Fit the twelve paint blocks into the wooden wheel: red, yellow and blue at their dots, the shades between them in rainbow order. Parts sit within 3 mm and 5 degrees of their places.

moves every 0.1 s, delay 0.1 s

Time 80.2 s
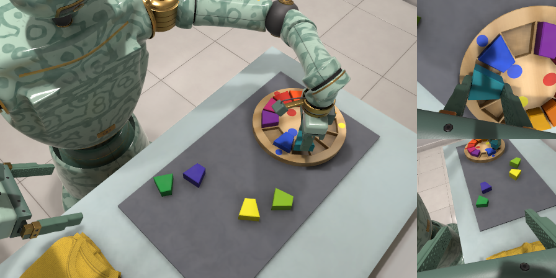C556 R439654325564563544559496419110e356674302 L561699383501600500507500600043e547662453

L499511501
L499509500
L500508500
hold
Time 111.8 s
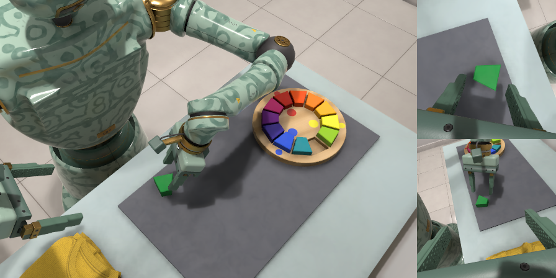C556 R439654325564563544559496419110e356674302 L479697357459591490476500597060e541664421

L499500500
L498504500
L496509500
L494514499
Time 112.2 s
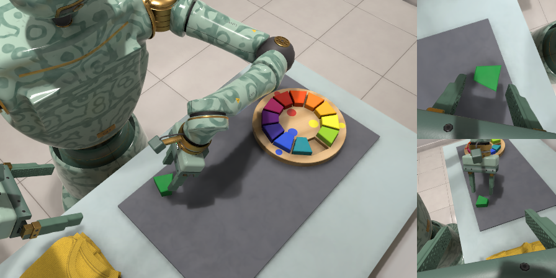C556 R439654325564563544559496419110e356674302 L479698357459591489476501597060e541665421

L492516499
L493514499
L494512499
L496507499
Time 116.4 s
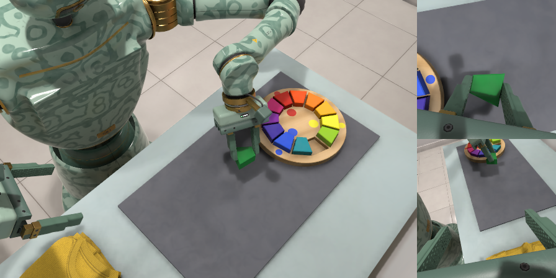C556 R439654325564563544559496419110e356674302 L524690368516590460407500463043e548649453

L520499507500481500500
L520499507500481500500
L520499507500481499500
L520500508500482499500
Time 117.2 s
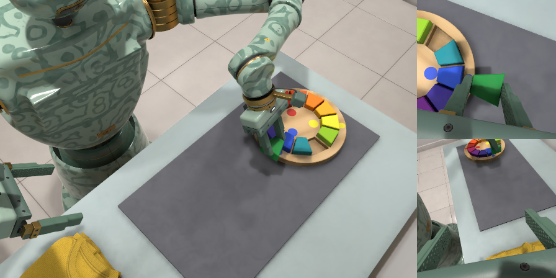C556 R439654325564563544559496419110e356674302 L542690374535590475442500419043e548646455

L519499508500482500500
L519500508500481499500
L519499508500481499500
L519499508500482500500
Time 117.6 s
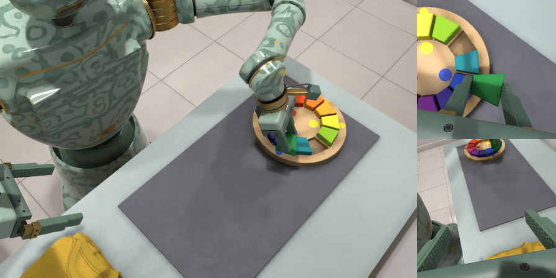C556 R439654325564563544559496419110e356674302 L551690377540590486467500405043e548644454

L519499508500482500500
L518499508500482500500
L518499508500482500500
L518499508500481500500
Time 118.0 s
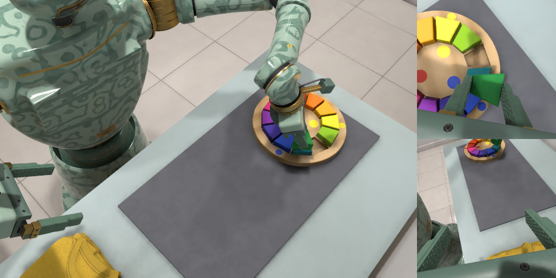C556 R439654325564563544559496419110e356674302 L559690380542591498495500400043e548642453

L518499508500481499500
L517500508500482499500
L515503507500482500500
L512506506500483500500
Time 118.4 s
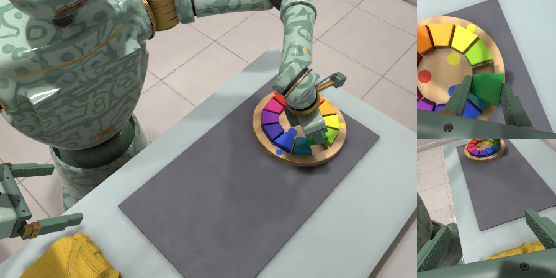C556 R439654325564563544559496419110e356674302 L567690384541591510523500403043e548640451

L507509504500487500500
L503510503500491499500
L500508501
L499504500499499500500
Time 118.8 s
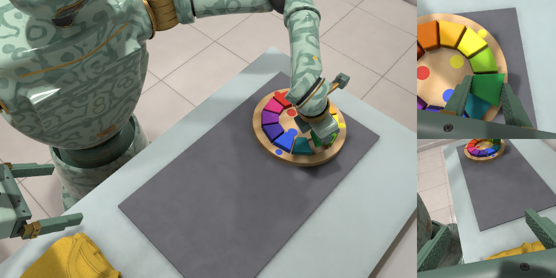C556 R439654325564563544559496419110e356674302 L571694386538591518543500410043e548641448

hold
hold
hold
L500503500
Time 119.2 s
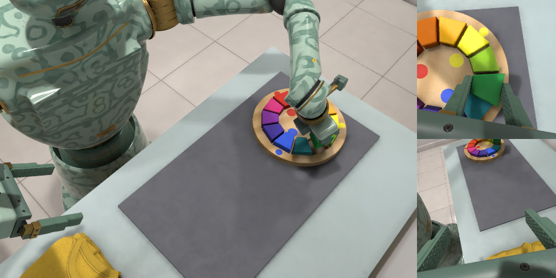C556 R439654325564563544559496419110e356674302 L571695386538591518544499410043e548641448

L500506500
L500509500
L499511501
L499512501
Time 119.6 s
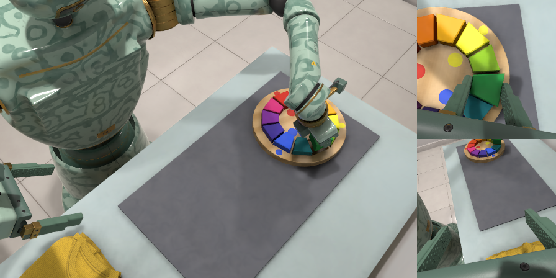C556 R439654325564563544559496419110e356674302 L571698385538591518544499410043e548643448

L500511500
L500509500
L500507500
L499504501
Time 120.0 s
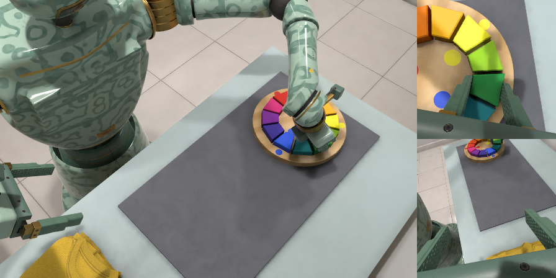C556 R439654325564563544559496419110e356674302 L571703385538591518544499410043e548645447

hold
hold
hold
L500501500500500500517
hold
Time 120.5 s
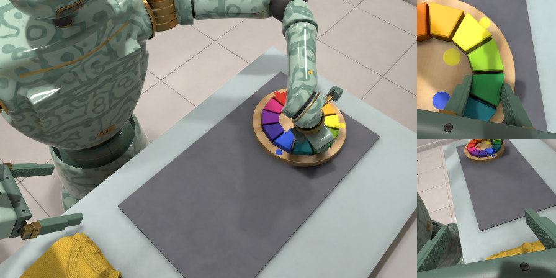C556 R439654325564563544559496419110e356674302 L571704386538591518544499410043e548645447

L500500501
hold
hold
hold
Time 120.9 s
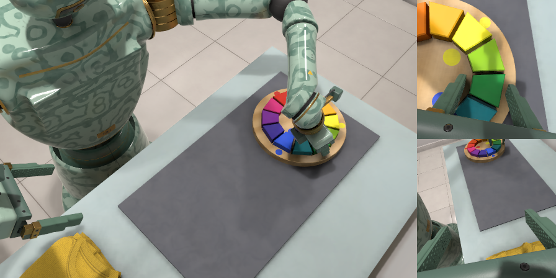C556 R439654325564563544559496419110e356674302 L571704386538591518544499410060e548646447

L500494500
L500487500
L499475500
L500465501
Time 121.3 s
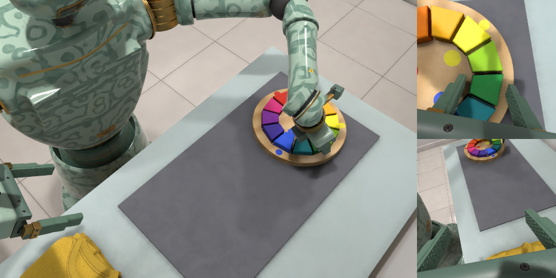C556 R439654325564563544559496419110e356674302 L571702386538591518544499410060e548644448

L500459502
L500459504
L501463512
L502470522501499500500
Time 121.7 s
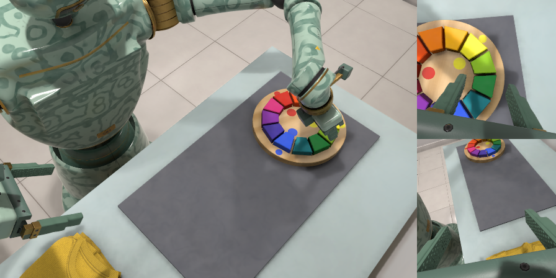C556 R439654325564563544559496419110e356674302 L571685386538591517544499410060e547636449

L502482533
L503493541
L504498547
L504499549
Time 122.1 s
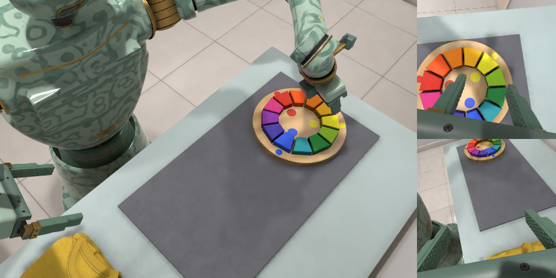C556 R439654325564563544559496419110e356674302 L572677400538591518544499410060e546634461

L503499548
L503500546
L503500541
L502500533
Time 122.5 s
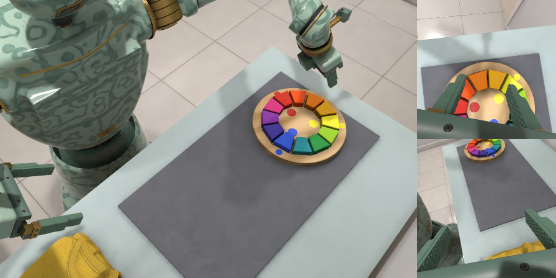C556 R439654325564563544559496419110e356674302 L574676420538591518544499410060e542640481

L501500521
L501500511
hold
hold
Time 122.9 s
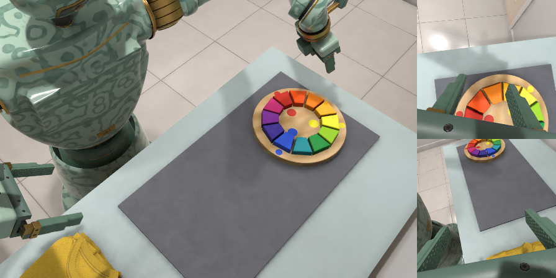C556 R439654325564563544559496419110e356674302 L575677430538591518544499410060e539644489

hold
hold
hold
hold
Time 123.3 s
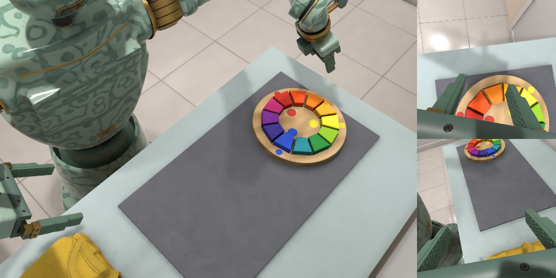C556 R439654325564563544559496419110e356674302 L575677430538591518544500410060e539644489

hold
hold
hold
hold
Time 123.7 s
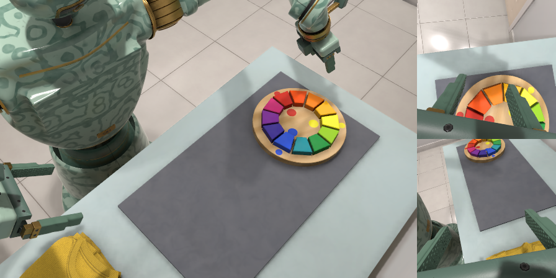C556 R439654325564563544559496419110e356674302 L575677430538591518544500410060e539644489

done
